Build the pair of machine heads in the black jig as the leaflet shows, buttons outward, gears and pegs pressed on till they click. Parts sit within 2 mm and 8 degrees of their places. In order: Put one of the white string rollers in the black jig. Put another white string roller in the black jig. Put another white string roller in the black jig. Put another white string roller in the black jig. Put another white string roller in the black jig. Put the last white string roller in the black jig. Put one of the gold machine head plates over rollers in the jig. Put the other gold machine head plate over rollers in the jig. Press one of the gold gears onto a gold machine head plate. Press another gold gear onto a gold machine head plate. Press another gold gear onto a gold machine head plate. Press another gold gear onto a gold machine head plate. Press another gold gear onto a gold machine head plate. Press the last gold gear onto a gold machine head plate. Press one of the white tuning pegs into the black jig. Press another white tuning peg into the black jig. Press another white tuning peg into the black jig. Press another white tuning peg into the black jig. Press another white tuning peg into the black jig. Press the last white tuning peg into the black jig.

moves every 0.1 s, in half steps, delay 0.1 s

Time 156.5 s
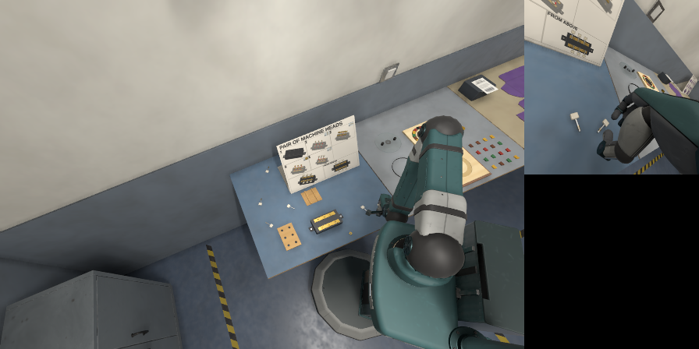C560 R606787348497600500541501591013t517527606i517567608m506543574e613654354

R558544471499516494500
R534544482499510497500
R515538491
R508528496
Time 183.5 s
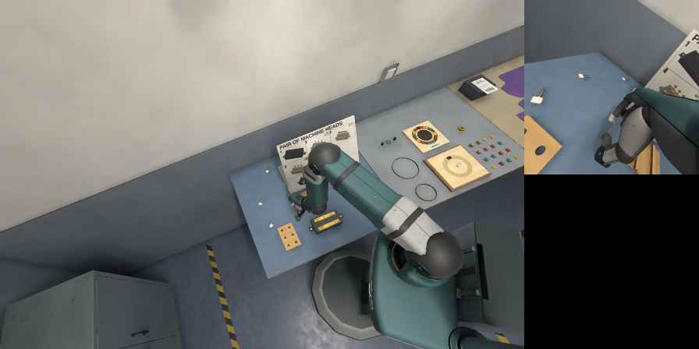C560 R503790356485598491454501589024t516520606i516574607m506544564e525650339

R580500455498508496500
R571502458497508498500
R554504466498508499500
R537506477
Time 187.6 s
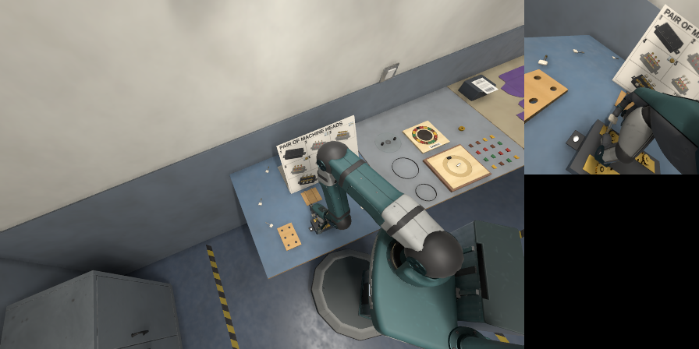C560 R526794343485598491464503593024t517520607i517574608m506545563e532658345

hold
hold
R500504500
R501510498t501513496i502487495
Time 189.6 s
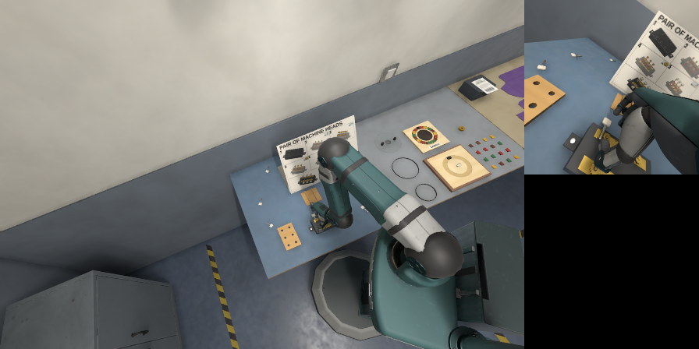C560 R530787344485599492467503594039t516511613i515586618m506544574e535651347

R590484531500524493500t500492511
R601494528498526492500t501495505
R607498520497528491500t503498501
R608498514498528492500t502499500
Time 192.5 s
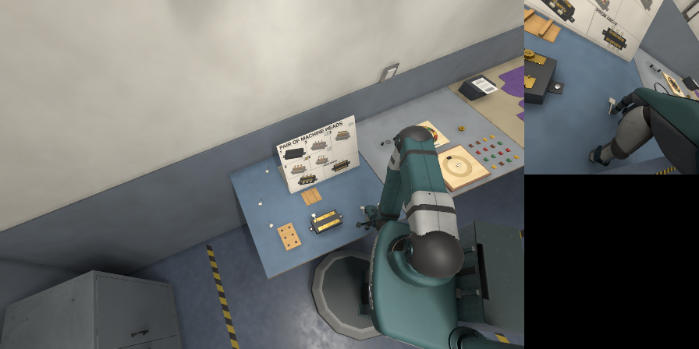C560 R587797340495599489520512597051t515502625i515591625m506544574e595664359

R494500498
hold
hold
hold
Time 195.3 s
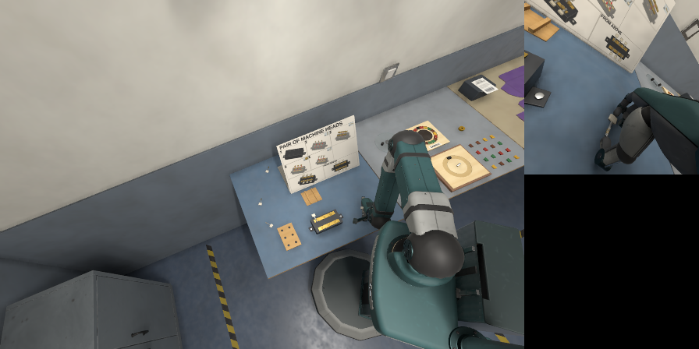C560 R587803353501600500512500599027t516518607i516576608m506544574e592670359

Rt501504499i501495500
Rt500502500i500499500
Rt500501499i500498499m500500499
Rt500503499i500496498m500500497
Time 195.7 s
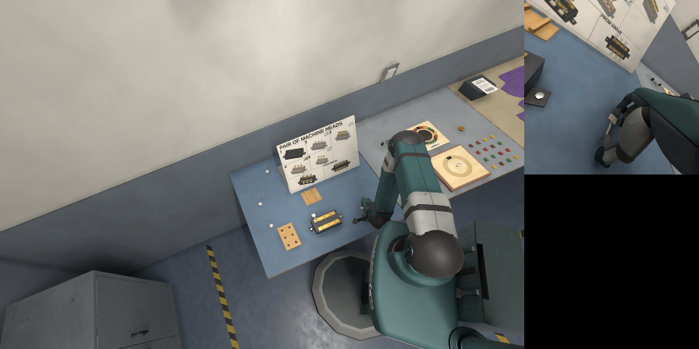C560 R587803353501600500512500599025t516519607i517574608m506544574e592670359

hold
Rt500504499m500500497
Rm500500497
Rm500500497
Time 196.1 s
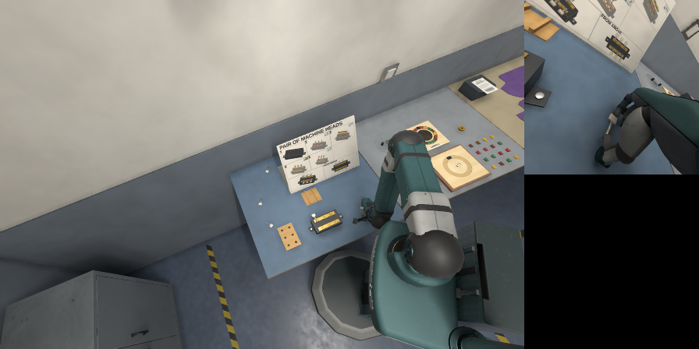C560 R587803353501600500512500599024t516519606i517574607m506544571e592670359

Rm500500497
R500496500
R500480500m500500497
R500458500
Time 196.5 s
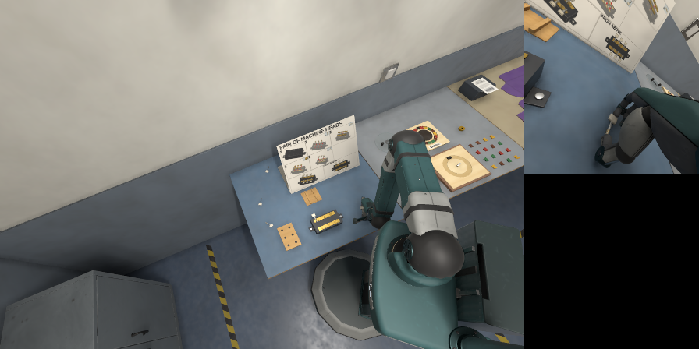C560 R587801353501600500512500599024t516520606i516574607m506544567e592668359

R492442502500498500500m500500497
R478436505500494500500
R448456506499484502500m500501498
R420484509499474502500
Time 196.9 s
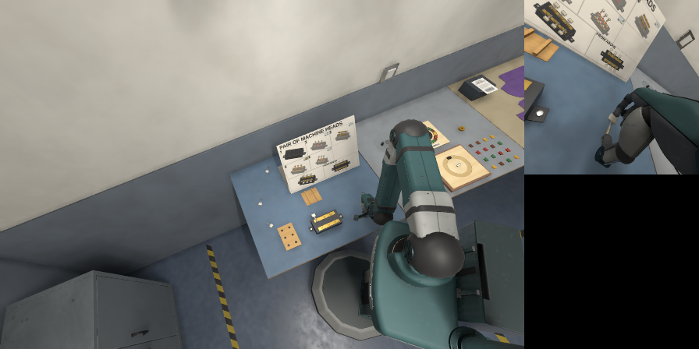C560 R584790354500600500508500600024t516520606i516574607m506544564e590658360

R405498507499468502500
R399500500497468501500
R399500493496468502500
R402500485498470503500
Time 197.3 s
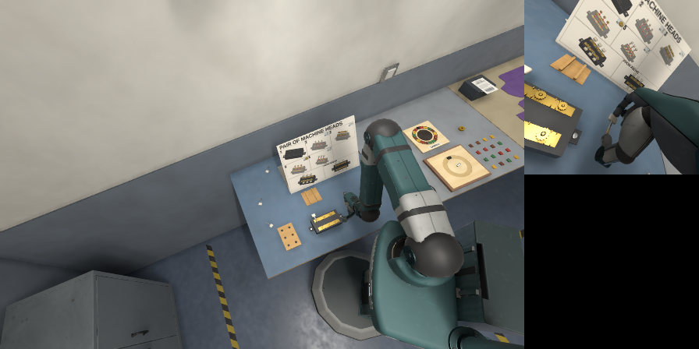C560 R561789354500600498481502598025t516520606i516574607m506545563e564654358

R410498484499472502500
R421500481499476502500
R442504483499482502500
R463506487499488502500
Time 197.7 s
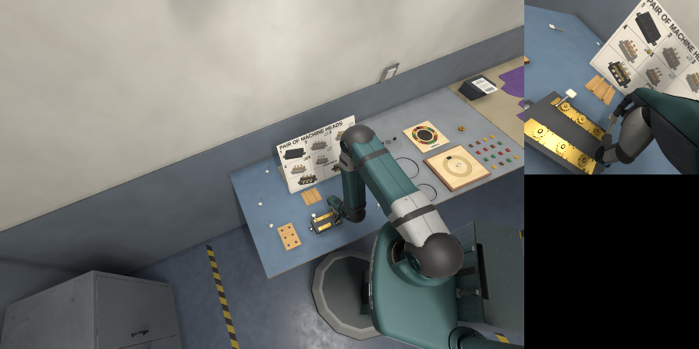C560 R545790350499600497464503593025t516520606i516574607m506545563e548653354

R480508494
R492508497
hold
hold
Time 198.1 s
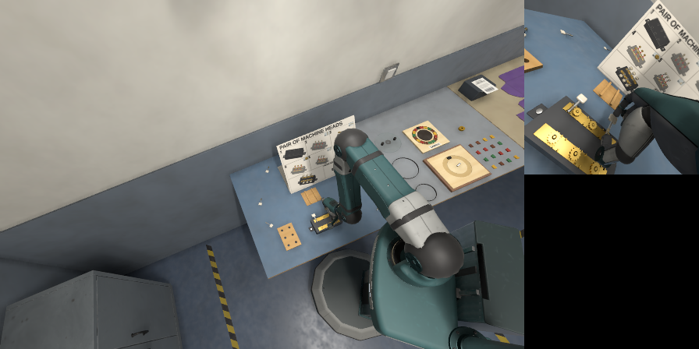C560 R542791350499600497462503592025t516520606i516574607m506545563e546654353

hold
R498506499
R498512499
R501512498
R502508501
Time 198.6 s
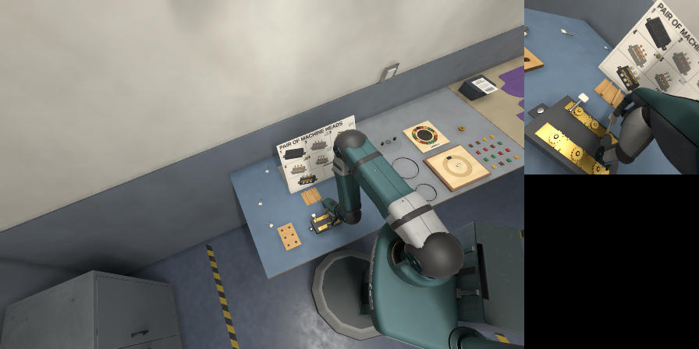C560 R542792349499600496462503592025t516520606i516574607m506545563e545656353

R502506501
R502504501500502500500
R504502501
R506502502
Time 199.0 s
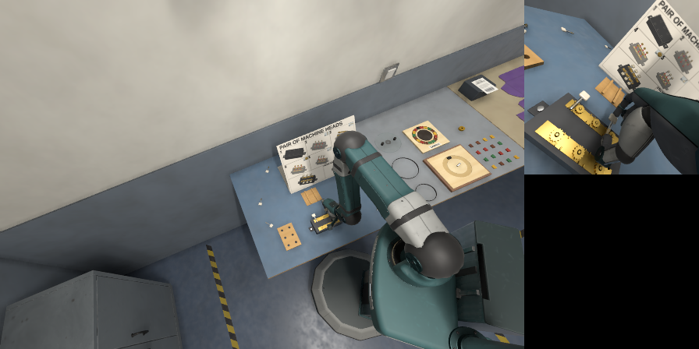C560 R543794350499600496462503593025t516520606i516574607m506545563e546657353

R505502503500502500500
hold
R500500500500500500500
R497502498500498500500
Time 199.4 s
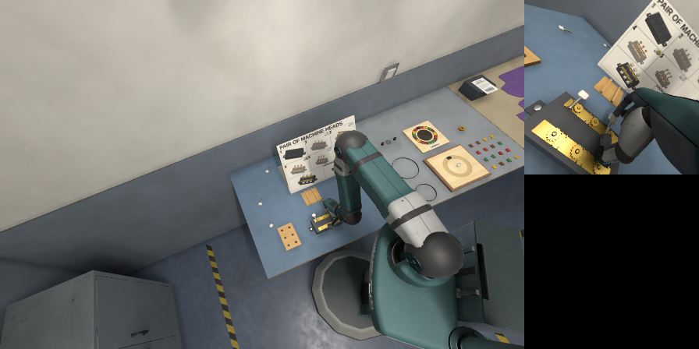C560 R543794350499600496463503593025t517520606i516574607m506545563e547657353

hold
R498500499
hold
hold
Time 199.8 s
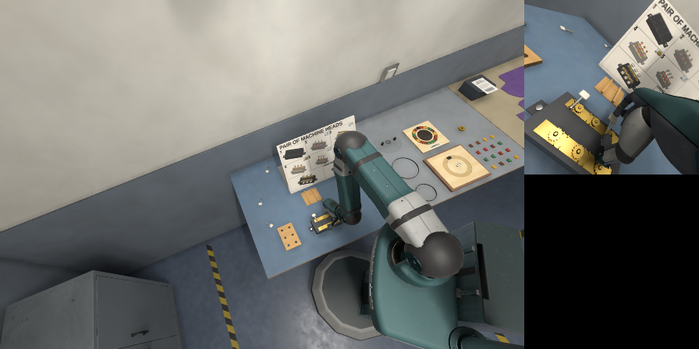C560 R543794350499600496463503593025t516520606i516574607m506545563e546657353

R500502500t500505499i501494499
R500506500t501511497i502489497m500500501
R498510499t501517495i503483494
R500512500
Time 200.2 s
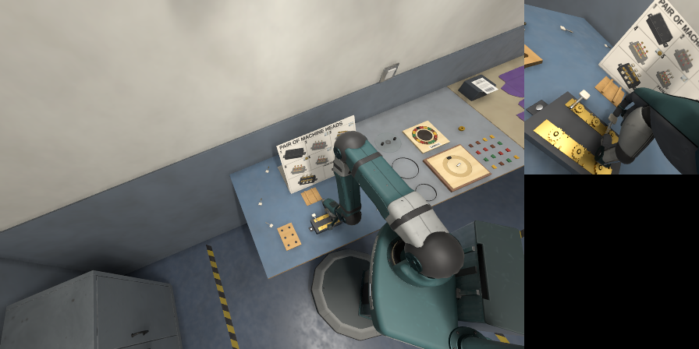C560 R543794350499600496463503593024t516520606i517574607m506545563e546658353

R500516500m500500499
R500518500
hold
hold
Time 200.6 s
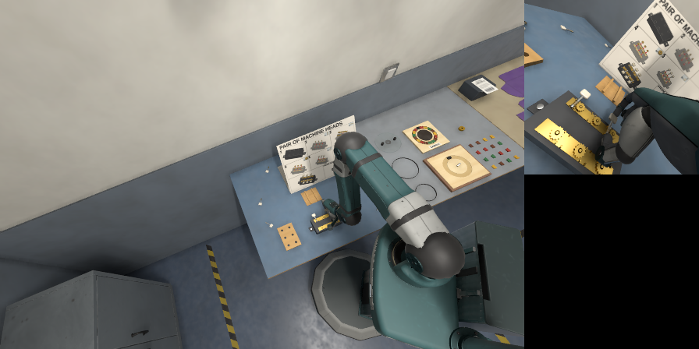C560 R543795349499600496463503593024t516521605i517575607m506545563e546658353

hold
R499516502
R499508502
R500502500
R498494499
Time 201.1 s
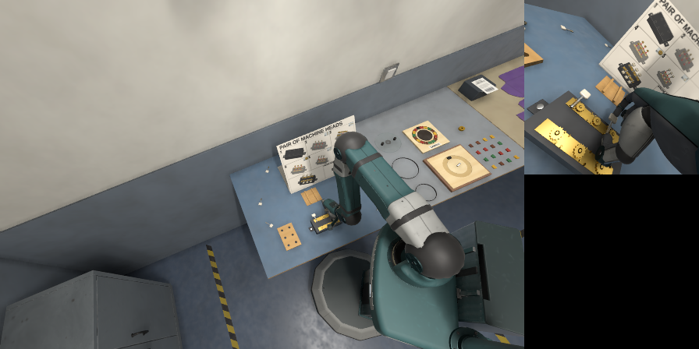C560 R543795350499600496462503593024t516521606i517574607m506545563e546658353

R498490499
R501492498
hold
hold
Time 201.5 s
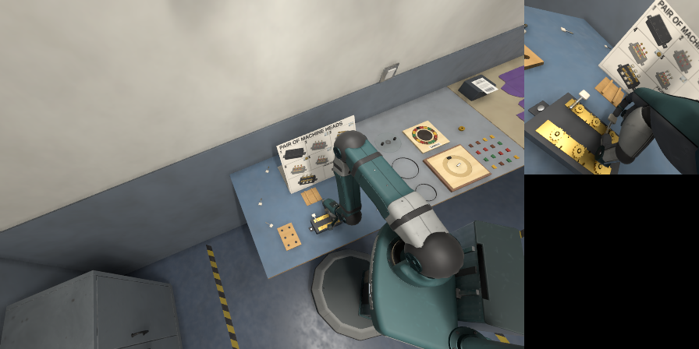C560 R543793349499600496462503593024t517520607i517574607m506545563e546657353

hold
hold
R500504500
R500508500t501513496i502487496
R500508500t500505499i500495499
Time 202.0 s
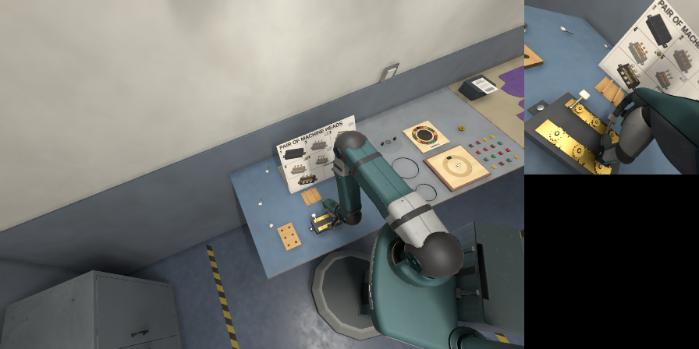C560 R543794349499600496462503593024t517520607i517574607m506545563e546657353

Rt500499500i500501500
Rt498497500i500503500
Rt499495501i500505502
Rt498494502i499506502m500499505
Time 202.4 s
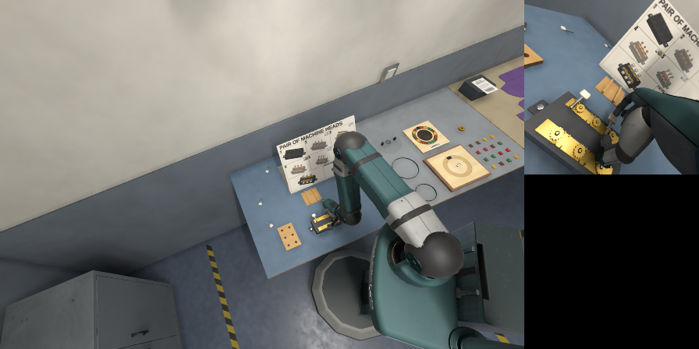C560 R543794349499600496462503593027t516518607i517576608m506545563e546658353

Rt500496501i499504502m500498507
Rt500499501i499501500m500498508
Rm500500506
Ri500499499m500501504
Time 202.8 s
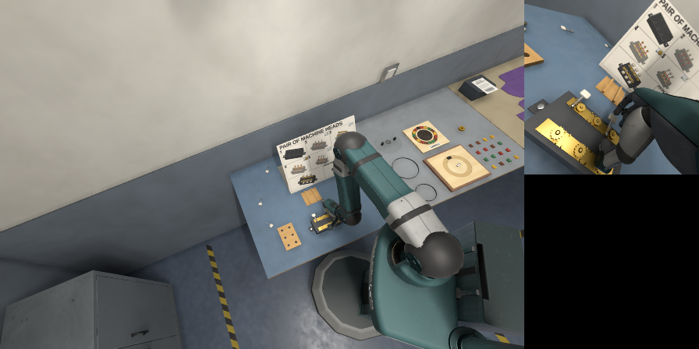C560 R543795349499600496462503593032t515514609i515580609m506543572e546658353

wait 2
Rm500500501
hold
R502496501t500499501i500501502
R508482506500504500500
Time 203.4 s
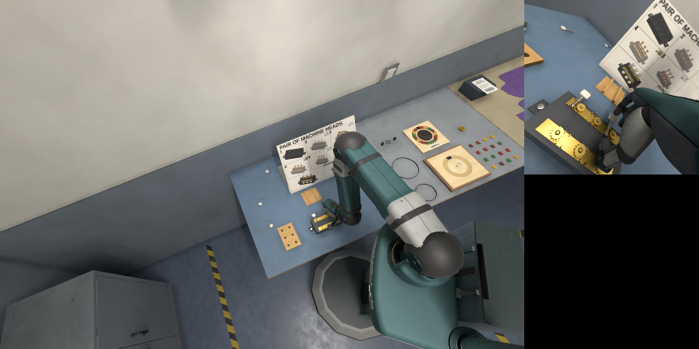C560 R543794349499600496463503593032t515514609i516580609m506543574e546658353

R521470512499510502500
R546476521501522503500
R568490528499530504500
R578498530499534504500
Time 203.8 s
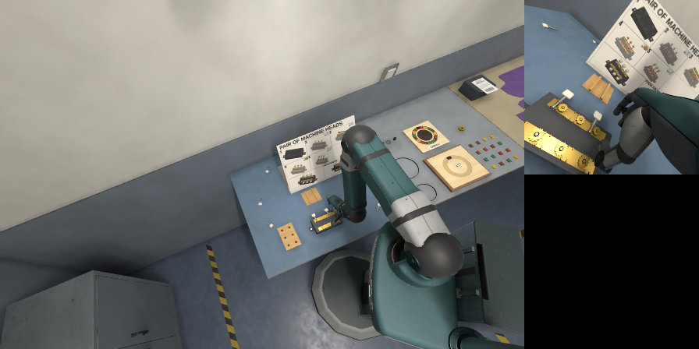C560 R550790353497600497474502597034t515513610i516580611m506543574e552653355

R582500528501536506500
R584502522502536504500
R584500517502534504500
R588500512502534504500
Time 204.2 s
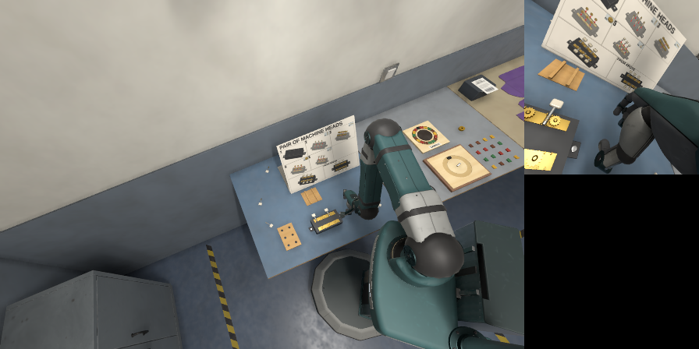C560 R567790358492600499501502600034t515513610i516580611m506543574e570654359

R588500508502536504500
R589500504502536504500
R589500499502534504500
R588500494502534504500
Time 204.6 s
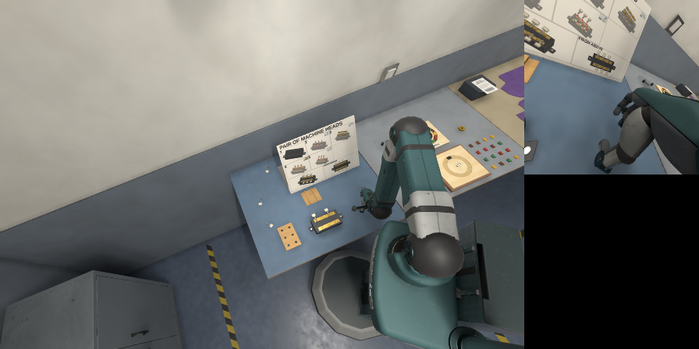C560 R585790360488599503527501596034t515513610i516580611m506543574e588654360

R587502488502534504500
R581514486503532502500
R568524485502526501500
R544530488500516500500
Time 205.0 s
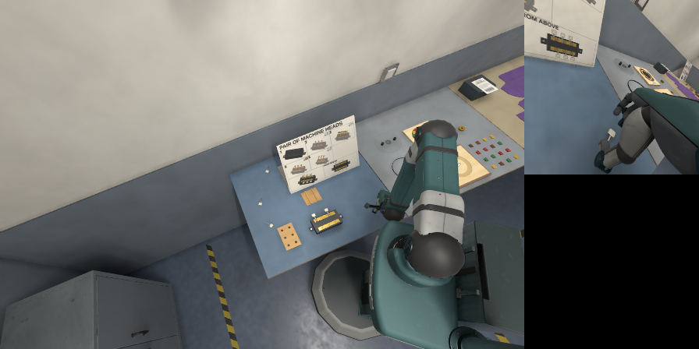C560 R603792358487599508550500586034t515513610i516580611m506543574e606656356

R521532494500508500500
R508524498
R504514498
hold
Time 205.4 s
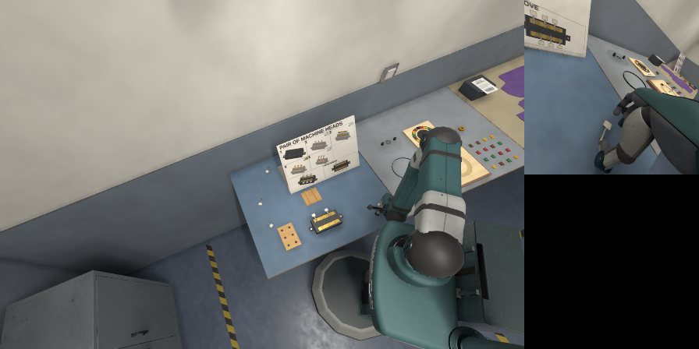C560 R607798357487599508555500583034t515513610i516580611m506543574e612663354

hold
R500500500
hold
R500502500
R498508499
R498514499
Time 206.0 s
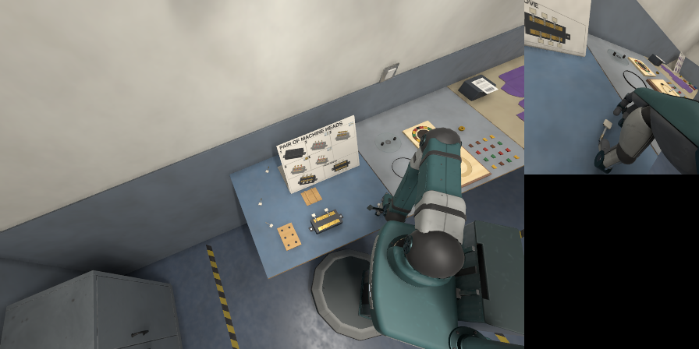C560 R607798357487599508555500584034t515513610i516580611m506543574e612664354

R498518499
R500520500
R500516500
R500510500
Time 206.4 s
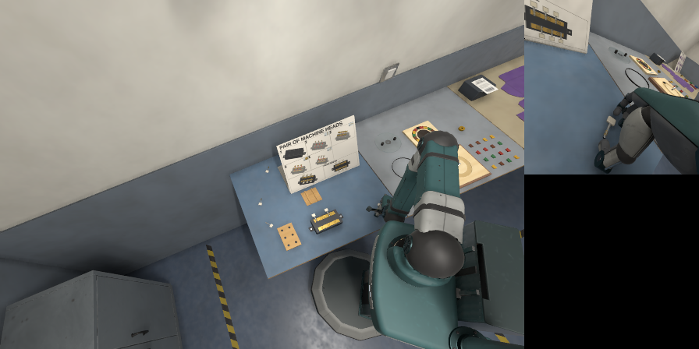C560 R607802357487599508555500584034t515513610i516580611m506543574e612667354

R500506500
Rt501505497i501495497
hold
R500504500502502501500t501505498
